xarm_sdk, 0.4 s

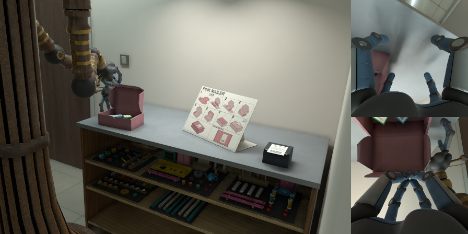R 664 47 1081, 74 4 -67, 44 73 53, 7, tips 0 -12 178, 13 2 180, 0 15 179, -14 1 180. L 768 153 865, 6 -17 -98, 36 92 -14, 150, tips 0 85 179, 84 0 179, 0 -85 179, -84 0 179. Base. Camera -820 -1177 1447, 84 45 -29, 48 -88 4
right.set_servo_cartesian([664.4, 47.4, 1080.6, 141.8, 31.6, 126.4])
right.set_gripper_position(31)
right.move_thumb(0.0, -11.6, 178.5)
right.move_index(12.8, 1.5, 179.7)
right.move_middle(0.1, 15.0, 179.0)
right.move_ring(-13.7, 1.4, 179.6)
left.set_servo_cartesian([768.4, 152.7, 864.8, -171.8, 6.6, 159.5])
left.set_gripper_position(651)
left.move_thumb(0.0, 84.5, 179.2)
left.move_index(84.2, 0.4, 179.1)
left.move_middle(-0.1, -84.7, 178.7)
left.move_ring(-83.9, 0.5, 178.9)
base.move(0.0, 0.0, 0.0)

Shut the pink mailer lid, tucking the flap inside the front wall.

right.set_servo_cartesian([661.9, 48.2, 1125.3, 150.1, 26.3, 130.6])
right.set_gripper_position(0)
right.move_thumb(0.0, -2.5, 170.4)
right.move_index(-4.7, 0.5, 166.5)
right.move_middle(0.1, -2.2, 166.9)
right.move_ring(5.1, -0.1, 166.6)
left.set_servo_cartesian([768.7, 152.8, 864.6, -171.8, 6.7, 159.4])
left.set_gripper_position(652)
left.move_thumb(0.0, 84.3, 179.2)
left.move_index(84.2, 0.4, 179.0)
left.move_middle(0.5, -84.9, 178.4)
base.move(-0.1, 0.0, 0.0)
